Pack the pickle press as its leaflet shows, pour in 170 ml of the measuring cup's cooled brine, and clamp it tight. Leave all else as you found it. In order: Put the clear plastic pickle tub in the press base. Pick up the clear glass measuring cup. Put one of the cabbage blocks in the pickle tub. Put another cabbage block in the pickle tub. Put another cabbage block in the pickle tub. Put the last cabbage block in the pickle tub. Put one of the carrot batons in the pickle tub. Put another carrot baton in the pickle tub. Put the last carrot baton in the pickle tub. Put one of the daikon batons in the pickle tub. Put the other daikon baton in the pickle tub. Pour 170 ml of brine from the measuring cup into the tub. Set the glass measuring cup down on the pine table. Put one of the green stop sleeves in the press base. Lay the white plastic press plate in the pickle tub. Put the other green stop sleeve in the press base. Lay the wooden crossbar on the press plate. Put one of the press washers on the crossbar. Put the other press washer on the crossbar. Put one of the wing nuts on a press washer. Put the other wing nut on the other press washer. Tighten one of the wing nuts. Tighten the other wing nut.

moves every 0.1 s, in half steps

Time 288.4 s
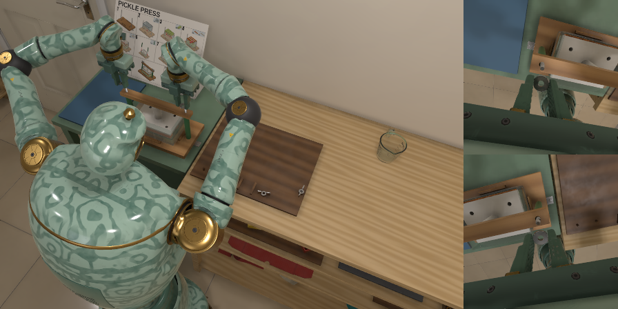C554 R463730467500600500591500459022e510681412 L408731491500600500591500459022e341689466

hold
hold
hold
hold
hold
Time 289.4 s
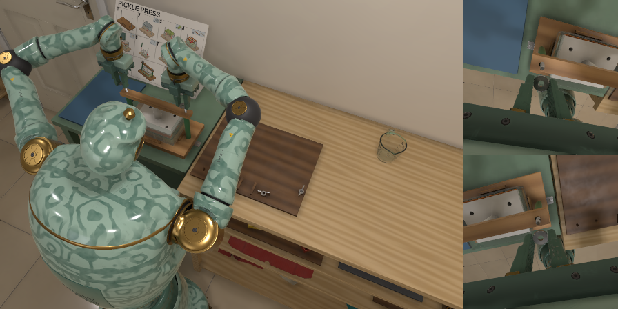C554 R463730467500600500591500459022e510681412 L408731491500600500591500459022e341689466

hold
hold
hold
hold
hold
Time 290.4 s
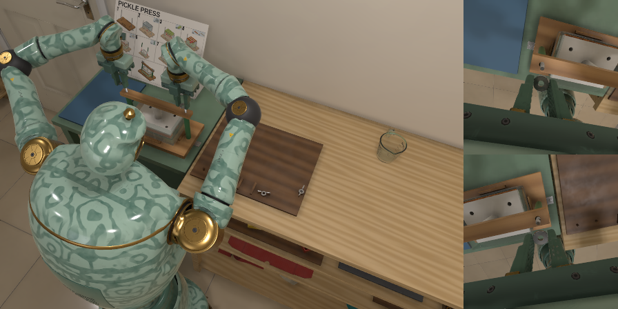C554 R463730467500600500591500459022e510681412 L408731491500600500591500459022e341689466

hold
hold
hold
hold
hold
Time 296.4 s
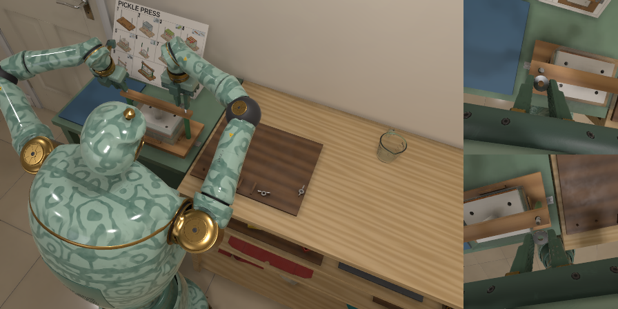C554 R463730467500600500591500459022e510681412 L408733490514594531591500459022e330696461

hold
L498500499
hold
hold
hold
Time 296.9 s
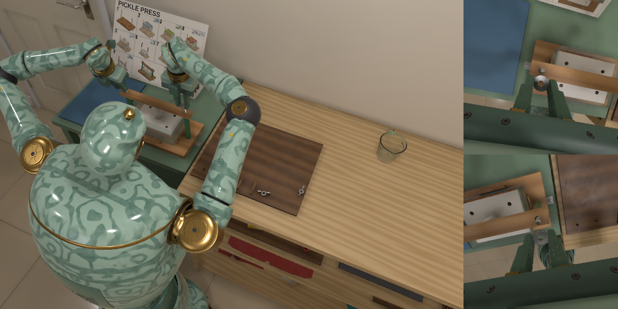C554 R463730467500600500591500459022e510681412 L407734490514594531591500459022e330696461

hold
hold
hold
hold
hold
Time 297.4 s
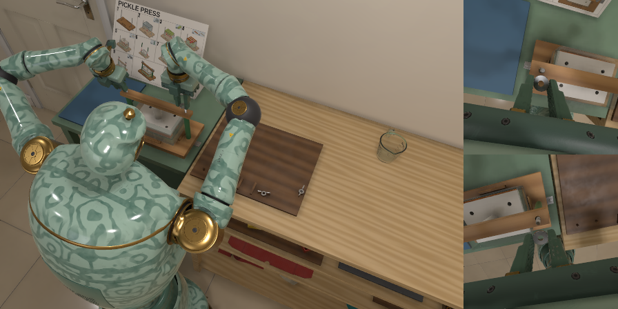C554 R463730467500600500591500459022e510681412 L407734490514594531591500459022e330696461

hold
hold
hold
hold
hold
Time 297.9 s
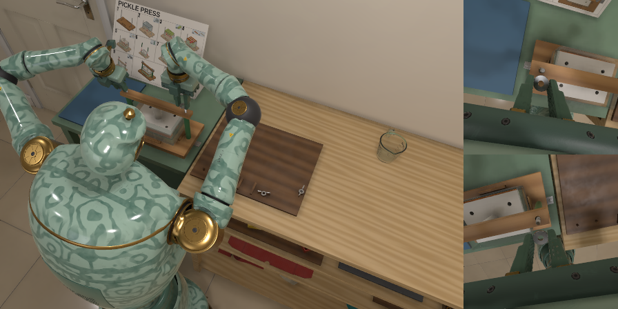C554 R463730467500600500591500459022e510681412 L407734490514594531591500459022e330696461

hold
hold
hold
hold
hold
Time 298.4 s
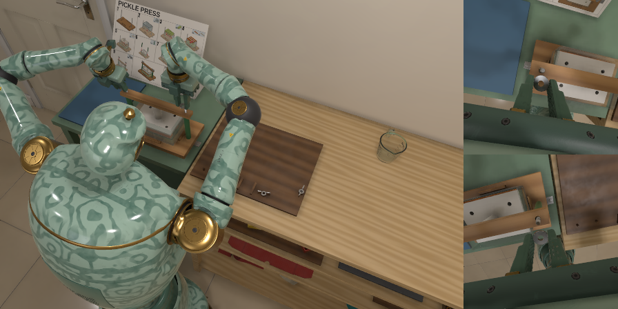C554 R463730467500600500591500459022e510681412 L407734490514594531591500459022e330696461

hold
hold
hold
R505512512 L508502515
R508522523 L513508530
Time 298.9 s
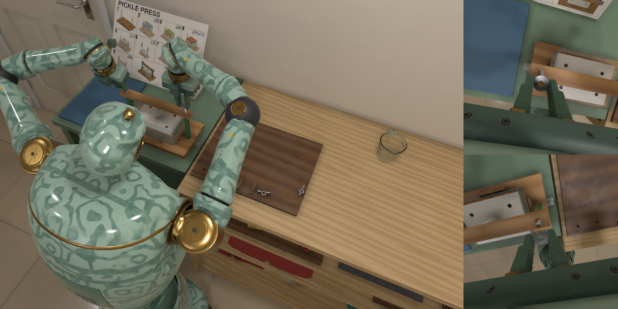C554 R463732469500600500591500459022e509681413 L408734493514594531591500459022e330696461

R506524519 L512514525
R502522508 L504516509
R501518498 L499516497
R499516497 L497516496
L499514497
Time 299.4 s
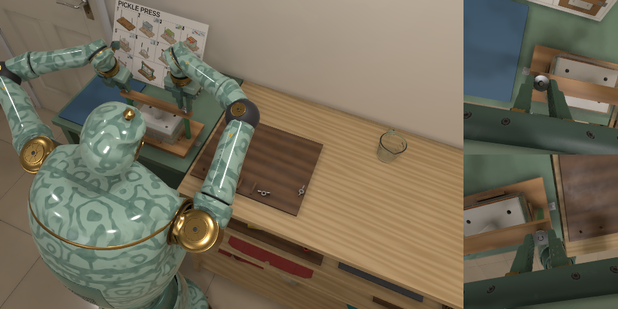C554 R464737470500600500591500459022e509685414 L409738495514594531591500459022e332697463

R500504500
hold
hold
hold
hold
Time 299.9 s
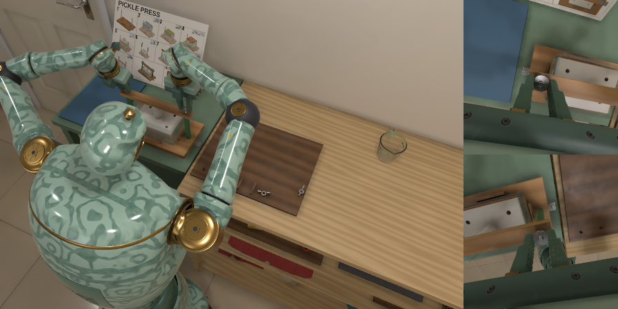C554 R464738471500600500591500459022e509685414 L409739495514594531591500459022e332698463

hold
hold
R499514497 L500506500
R499524497 L500510500
R500520500 L500508500
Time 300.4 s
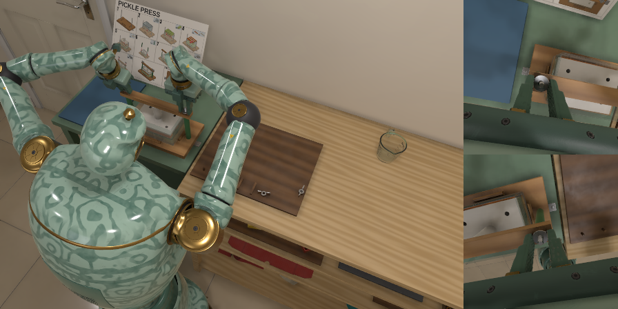C554 R464740470500600500591500459022e510687415 L409740495514594531591500459022e332698463

hold
hold
hold
hold
hold
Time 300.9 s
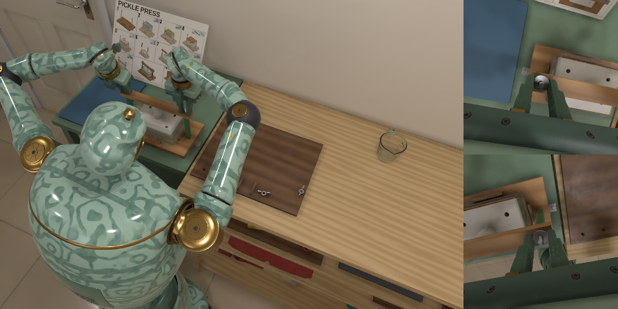C554 R464741471500600500591500459022e510687415 L409740495514594531591500459022e331698463

R498500499
hold
hold
hold
hold
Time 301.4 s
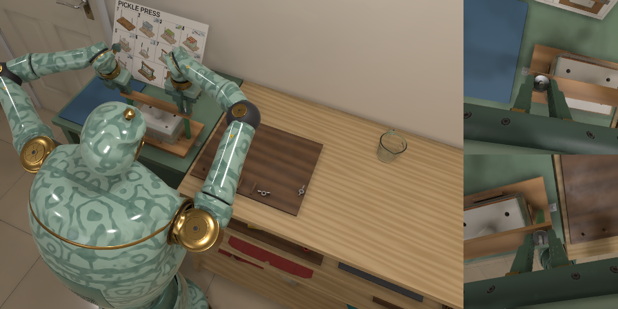C554 R464741470500600500591500459022e510687415 L409740495514594531591500459022e331698463

R500500500
hold
R500500500500500500513 L500500500500500500513
hold
hold
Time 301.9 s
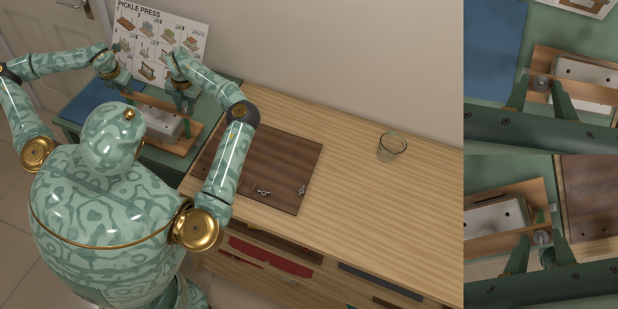C554 R464741471500600500591500459035e510687415 L409740495514594531591500459035e332698463

hold
hold
R498482499 L501482498
R501458498 L501458498
R522448494500486500500 L518448487499498502500
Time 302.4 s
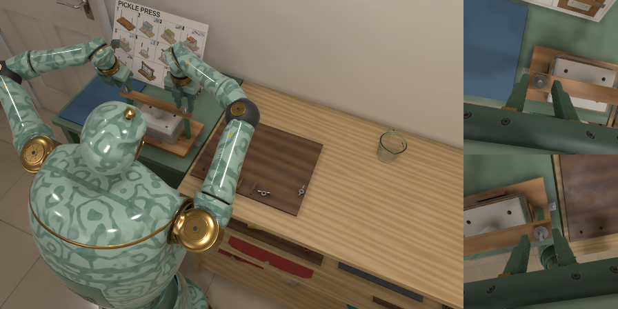C554 R464737471500600500591500459035e509685414 L409736495514594531591500459035e332697463

R549456486500468500500 L543454471496496503500
R577482480500454500500 L570472458492494502500
R595508476500444500500 L587490449489494503500e582462529
R597526476500440500500 L590498447489492503500e589470528
R598534474500440500500 L591500445489492503500
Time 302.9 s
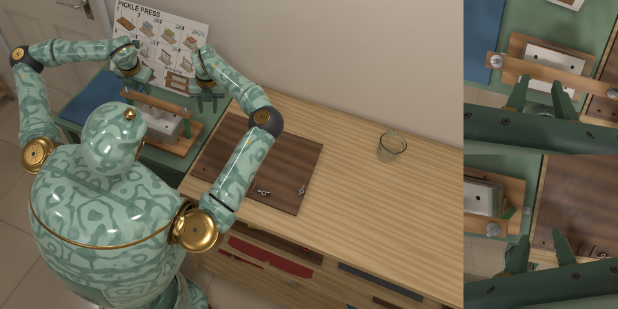C554 R484735466500600501600500501035e524682405 L427730484510596525593500464035e350688469

R597534473500440500500 L592500443489492503500
R597536473498440499500 L592500443490494501500
R594534474498440499500 L590502444490494501500
R595534476500440500500 L590506444489492503500
R596536475500440500500 L591514445489492503500
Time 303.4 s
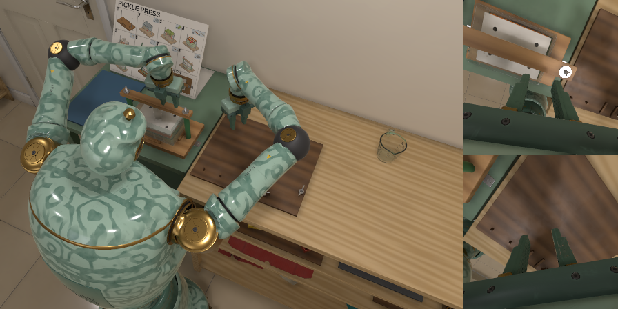C554 R512745458500600501581500558035e540687393 L454731468505599515596500472035e378685472

R597536473500440500500 L590522447490494501500
R596534475500440500500 L585534448490494501500
R595534476500440500500 L579548452490494501500
R593534475498440499500 L572560455493494501500
R593534475498440499500 L570568458493494501500
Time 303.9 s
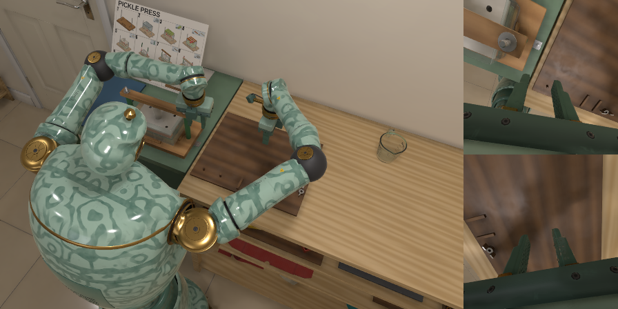C554 R538755452500600500538500593035e550692382 L476744454501600506597500478035e404691469

R575528479500452500500 L568570459493494501500
R553520486500466500500 L565568460493496501500
R530510491501480498500 L554558468494496499500
R511502497501492498500 L537542479496496498500
L520524488498498499500
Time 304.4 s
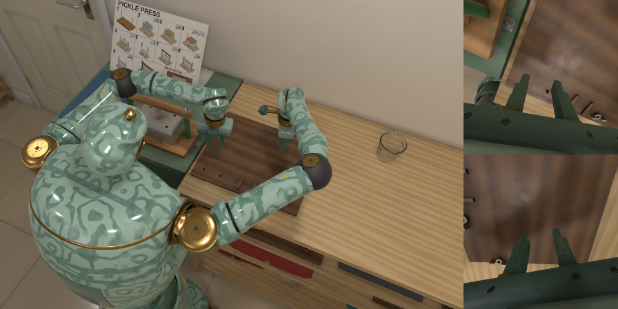C554 R549759449500600500516500599035e553695377 L490758446500600500598501482035e420702463

hold
hold
hold
hold
hold
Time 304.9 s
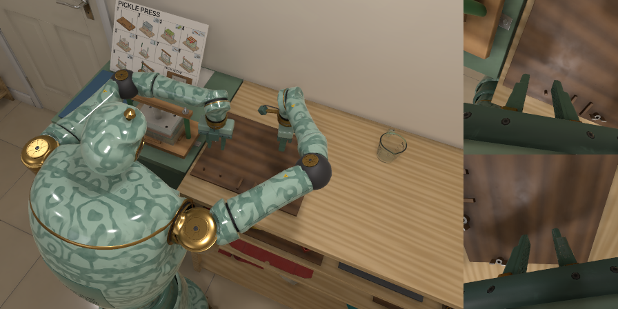C554 R548759449500600500516500599035e553694378 L491759446500600500598500482035e421703463

hold
hold
hold
hold
B500498498
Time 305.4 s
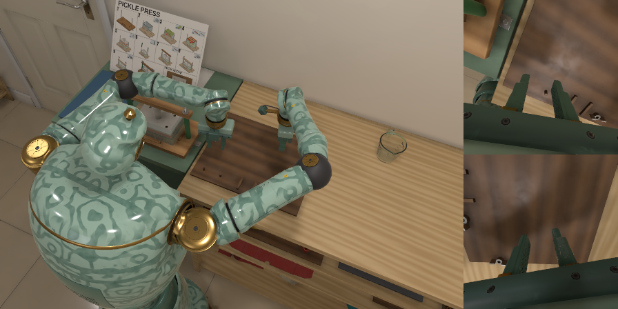C554 R548759449500600500516500599035e553694378 L491759446500600500598500482035e421703463

B499490490
B498478477
B497467464
B496460456
B496456452
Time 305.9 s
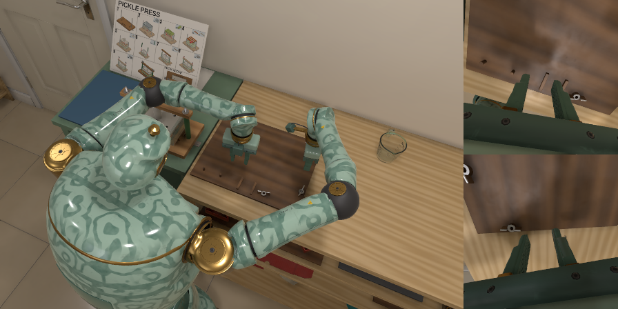C554 R568759429500600500526500597035e565694357 L511759431500600500596500472035e442703455

B496458454
B497464461
R496498500 B498474473
B499487486
hold
